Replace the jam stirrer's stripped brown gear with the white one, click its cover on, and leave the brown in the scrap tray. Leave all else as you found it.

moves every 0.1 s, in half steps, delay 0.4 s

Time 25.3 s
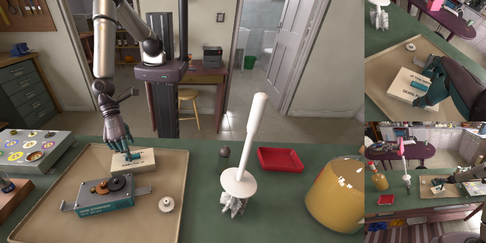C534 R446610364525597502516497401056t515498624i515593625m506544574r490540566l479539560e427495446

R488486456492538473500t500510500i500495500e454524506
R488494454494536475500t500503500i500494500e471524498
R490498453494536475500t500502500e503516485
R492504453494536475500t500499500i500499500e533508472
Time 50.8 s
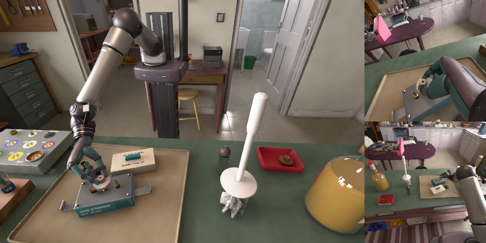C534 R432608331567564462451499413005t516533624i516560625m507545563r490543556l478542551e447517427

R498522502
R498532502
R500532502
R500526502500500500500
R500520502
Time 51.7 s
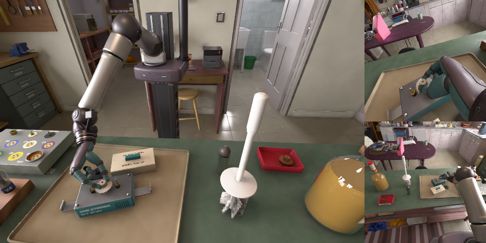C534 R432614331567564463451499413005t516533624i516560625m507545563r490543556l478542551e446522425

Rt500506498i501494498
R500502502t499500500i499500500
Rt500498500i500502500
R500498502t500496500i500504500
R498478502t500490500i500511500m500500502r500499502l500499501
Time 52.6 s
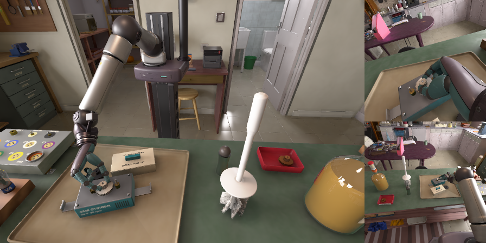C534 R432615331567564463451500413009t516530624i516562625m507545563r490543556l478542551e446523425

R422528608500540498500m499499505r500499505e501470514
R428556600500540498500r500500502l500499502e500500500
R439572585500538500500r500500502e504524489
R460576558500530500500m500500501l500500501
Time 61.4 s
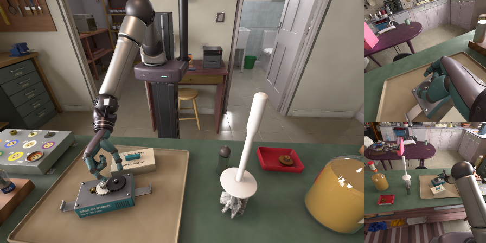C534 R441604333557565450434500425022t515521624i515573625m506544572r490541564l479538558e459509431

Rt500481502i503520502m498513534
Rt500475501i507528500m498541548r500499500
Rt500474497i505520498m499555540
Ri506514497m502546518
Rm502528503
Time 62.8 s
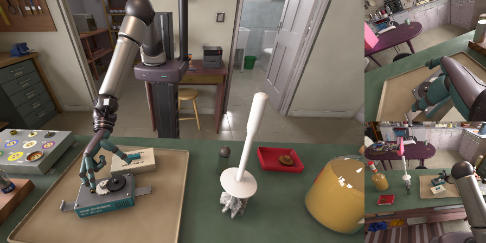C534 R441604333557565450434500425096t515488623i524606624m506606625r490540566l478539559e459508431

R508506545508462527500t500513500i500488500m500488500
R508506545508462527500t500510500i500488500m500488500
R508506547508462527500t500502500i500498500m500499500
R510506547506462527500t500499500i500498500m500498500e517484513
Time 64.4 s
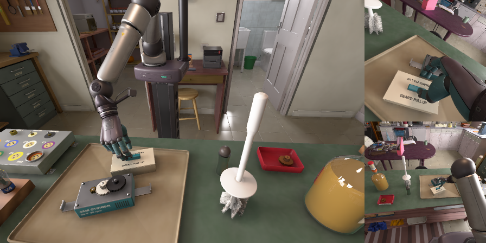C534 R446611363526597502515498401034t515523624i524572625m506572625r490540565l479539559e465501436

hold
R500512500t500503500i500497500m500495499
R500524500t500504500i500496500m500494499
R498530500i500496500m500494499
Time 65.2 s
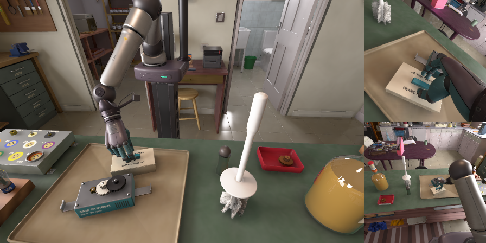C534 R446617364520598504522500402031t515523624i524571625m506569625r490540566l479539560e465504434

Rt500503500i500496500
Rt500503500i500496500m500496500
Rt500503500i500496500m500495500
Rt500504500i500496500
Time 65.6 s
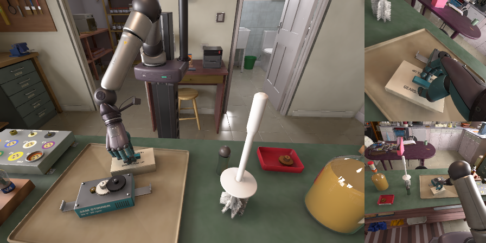C534 R446619364520598504522500402023t515527624i524566625m506564625r490540566l479539560e465506433

Ri500496500m500495500
Rt500499500i500495500m500499500
R498500502i500495500m500501500
R498488502i500495500m500501500
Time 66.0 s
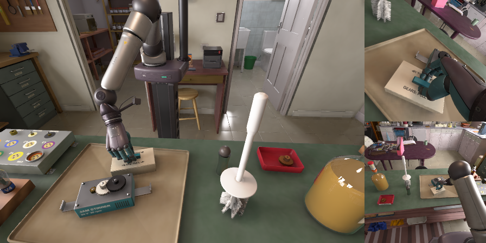C534 R446619364520598504522500402015t515530624i524561625m506558625r490540566l479539560e465506433

R498468502t500506499i499499499m500497499r500500499l500500499
R498438502t501514497i499498499m500494498r500500497l500500498
R497412497t502519494i498495497m499491496l501500497
R490396482t502518494i498493497r500500497
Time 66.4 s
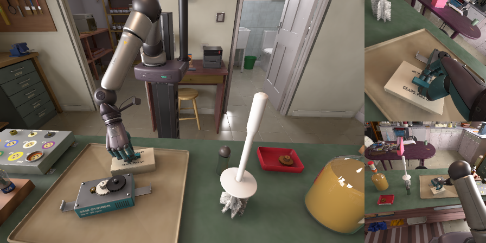C534 R446619364520598504522500402014t515528624i524556626m506557625r490540566l479539560e465506433

R481396461i498491497m499490496r500500497l501501497
R469416435t501516495r500500497
R460442413r500500497l500500498
R454470395r500500497l500500498
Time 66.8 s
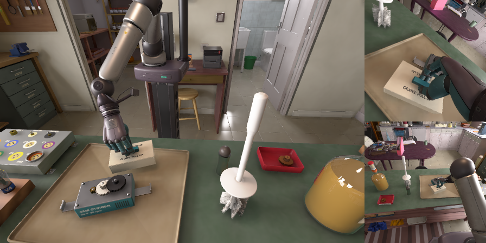C534 R446608364520598504521500402010t515532624i523557625m506557625r490540564l479539558e466500437

R451490388
R453508392t501517495r500501497l500501498
R456524401
R469544433
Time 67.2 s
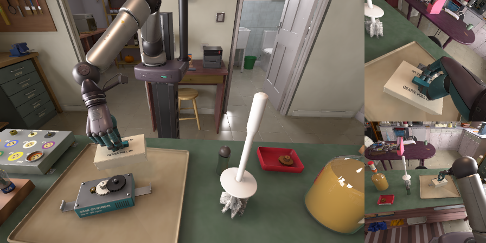C534 R441594352520598505522500402010t515532624i523557626m506556626r490540560l479539555e465498438

R484558467r499501499l500501498
R496548493
hold
Rr500501499
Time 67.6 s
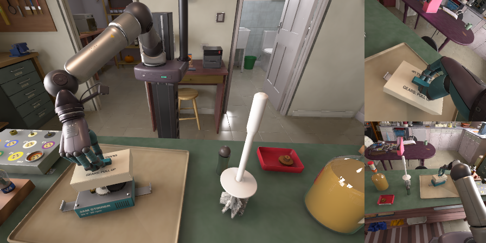C534 R433596333520598505522501402010t515531624i523556626m506556626r491541558l479540553e457513428

hold
R498502502
hold
R500500502497500503500
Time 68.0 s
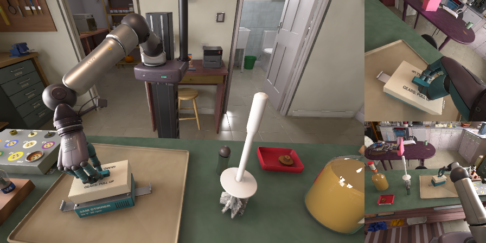C534 R432603331520598505522500402010t515531624i523556626m506556626r490541557l478541551e454521425

R502498500487498507500
R502498502485496507500
R502498502489498507500
R500500502
hold
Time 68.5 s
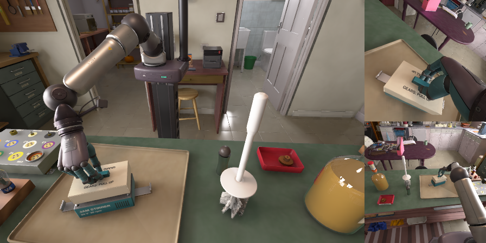C534 R432603330520598503522499402010t515531624i523556625m506556626r490542556l478541551e454521425

Rt500517495i499492497r500501500l500501500
hold
hold
R498500502498498500500
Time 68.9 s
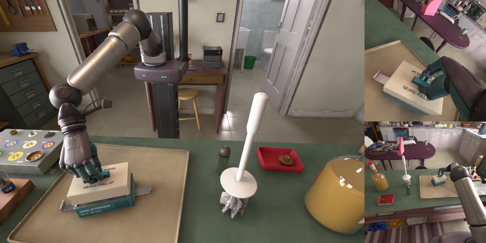C534 R433603330516599498523494403010t515531624i523556625m506556626r490542556l478541551e456518426

R498502502
R498504502
R498508502
R498510502
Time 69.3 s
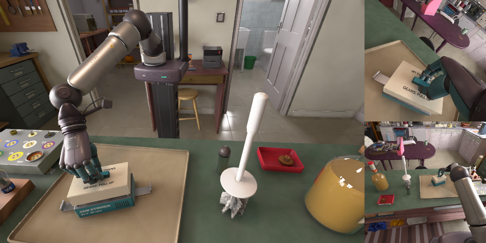C534 R433603330516599498523494403010t515531624i523556625m506556626r490543556l478542551e456519426

R498510502
R498512502
R498512502
R498514502
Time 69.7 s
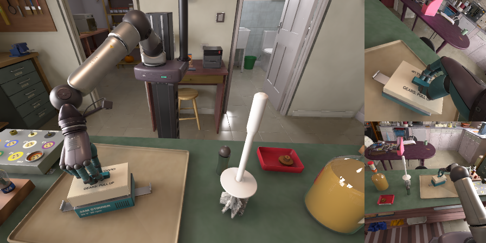C534 R432604330516599497524494403010t515531624i523556625m506556626r490543556l478542551e455519426

R498512502
R498514502
R498518502
R498522502
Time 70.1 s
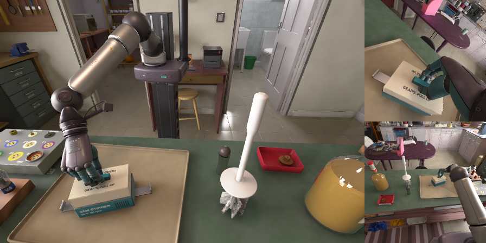C534 R432606330516599497524494403010t515531624i523556625m506556626r490543556l478542551e455520426

R498526502
hold
Rt501518494
hold
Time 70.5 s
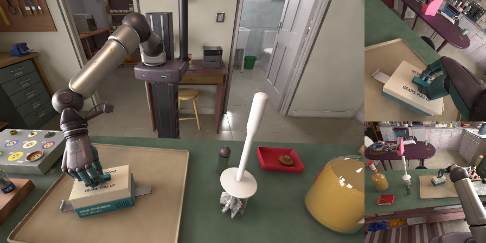C534 R432607330516599497524493403010t515531624i523556625m506555625r490543556l478542551e455521425

hold
R499514504
R499504504
R499498504
R499494504
hold
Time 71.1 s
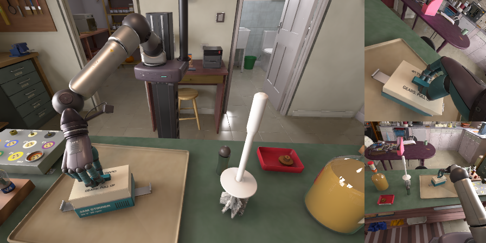C534 R432607330516599497524493403010t516531624i523555625m506555625r490543556l478542551e455521425

hold
hold
R498496502t501509498i499496499m500495498
R498494502t500499500i500499500m500499500
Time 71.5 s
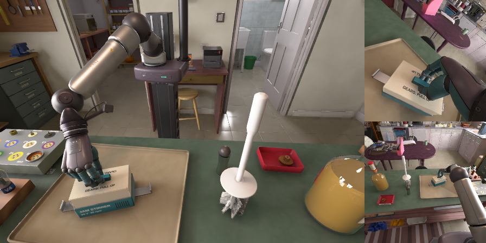C534 R432606330516599497524494403010t516531624i523556625m506555625r490543556l478542551e455521425

Rt500498500i500502500m500502500
R498492502t500496500i500504500m500504500
R498474502t500491499i500515500m500513499r500499502l500499501
R499456504500502498500t500481500i500522500m500521499r500498504l501497503
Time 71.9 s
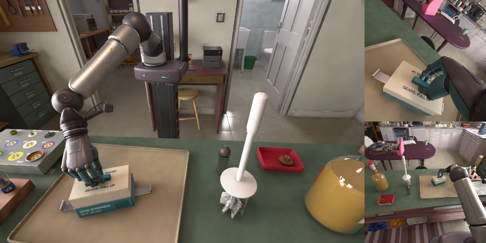C534 R432606330516599497524494403011t516530624i523556626m507556626r490543556l478542551e455520426

R498440509503504487500t500488500i500518499m500519499r500499503l501498506
R497436515506508474500i500509499r500499506l500499504
R495438526508512463500m500504500l500500502
R498444535509514459500r500499505l500500502
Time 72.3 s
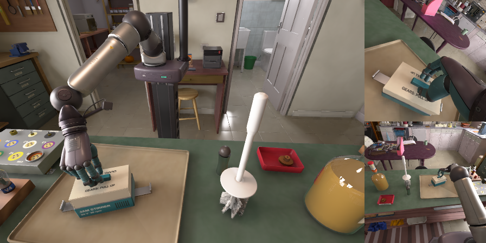C534 R432603330516599497524493403026t515524624i524566626m507564626r490542557l478542551e455519426

R497448544511514457500r500500502
R501452549511512457500r500500502
R500456553511512459500l500500502
R502458555509512459500
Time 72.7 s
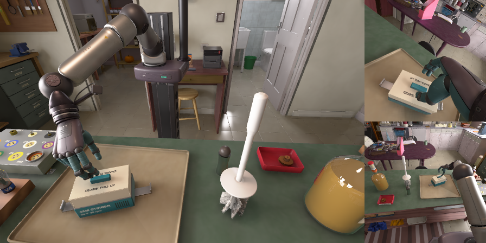C534 R433592332530595499517494402050t515514624i524579625m507580625r490541563l478540556e453514428

R501464551508512463500
R501472543508510470500
R500484529506506480500l501499501
hold
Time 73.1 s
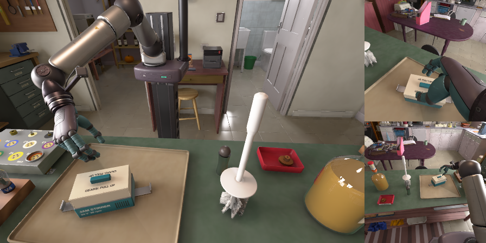C534 R434584341553585502508497400051t515514624i524579625m507580625r490540566l478540558e449508431

R501498506
hold
hold
hold
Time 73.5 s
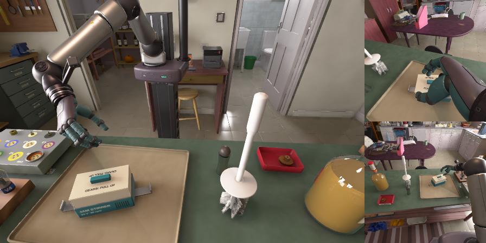C534 R435579347567575501502500400051t515514624i524579625m507580625r490540566l479539560e446503435

hold
hold
hold
hold
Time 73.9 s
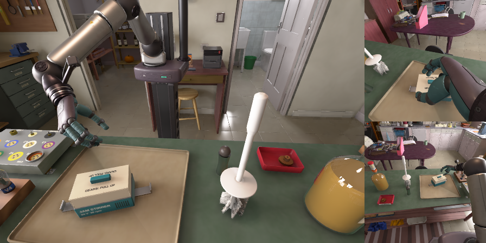C534 R435578347567574502502500400051t515514624i524579625m507580625r490540566l479539560e446502435

hold
hold
hold
hold
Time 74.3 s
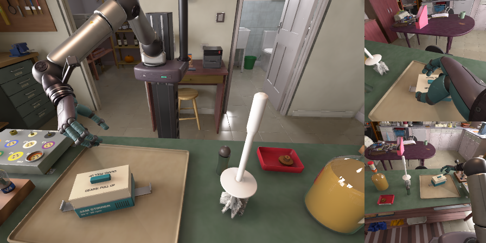C534 R435578347567574502503500400051t515514624i524579625m507580625r490540566l479539560e446502435

done
